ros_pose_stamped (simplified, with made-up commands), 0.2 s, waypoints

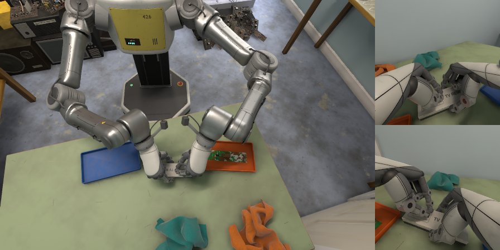R 740 118 26, 4 50 -87, 100 -6 1, 30, tips 13 18 134, 16 78 136, 7 49 68, -11 46 61. L 740 145 53, -3 -48 -88, -100 6 0, 0, tips 18 -44 132, 21 -56 135, 7 -48 69, -11 -46 61. Base. Camera 900 137 742, -43 7 -90, 7 100 4
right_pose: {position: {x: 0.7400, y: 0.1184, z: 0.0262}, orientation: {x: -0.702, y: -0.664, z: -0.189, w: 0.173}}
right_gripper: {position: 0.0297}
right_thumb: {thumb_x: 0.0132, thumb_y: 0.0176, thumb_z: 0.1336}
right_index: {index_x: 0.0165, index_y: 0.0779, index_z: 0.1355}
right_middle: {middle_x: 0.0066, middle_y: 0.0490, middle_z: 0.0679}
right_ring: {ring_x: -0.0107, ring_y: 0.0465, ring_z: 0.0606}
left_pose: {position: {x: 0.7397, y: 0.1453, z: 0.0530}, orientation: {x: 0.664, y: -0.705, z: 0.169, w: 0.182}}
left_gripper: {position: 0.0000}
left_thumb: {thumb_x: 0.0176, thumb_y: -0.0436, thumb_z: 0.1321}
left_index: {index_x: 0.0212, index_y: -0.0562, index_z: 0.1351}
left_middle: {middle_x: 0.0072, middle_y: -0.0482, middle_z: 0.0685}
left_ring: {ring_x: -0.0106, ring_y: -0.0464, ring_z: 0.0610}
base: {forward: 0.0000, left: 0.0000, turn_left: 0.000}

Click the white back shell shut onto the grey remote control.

right_pose: {position: {x: 0.7381, y: 0.1190, z: 0.0324}, orientation: {x: -0.703, y: -0.663, z: -0.188, w: 0.176}}
right_gripper: {position: 0.0143}
right_thumb: {thumb_x: 0.0113, thumb_y: 0.0301, thumb_z: 0.1318}
right_index: {index_x: 0.0185, index_y: 0.0639, index_z: 0.1325}
right_middle: {middle_x: 0.0066, middle_y: 0.0481, middle_z: 0.0678}
left_pose: {position: {x: 0.7405, y: 0.1828, z: 0.0882}, orientation: {x: 0.657, y: -0.698, z: 0.195, w: 0.209}}
left_gripper: {position: 0.0757}
left_thumb: {thumb_x: 0.0080, thumb_y: 0.0116, thumb_z: 0.1321}
left_index: {index_x: 0.0164, index_y: -0.1138, index_z: 0.1338}
left_middle: {middle_x: 0.0062, middle_y: -0.0468, middle_z: 0.0806}
left_ring: {ring_x: -0.0105, ring_y: -0.0435, ring_z: 0.0711}
base: {forward: -0.0006, left: 0.0007, turn_left: 0.000}
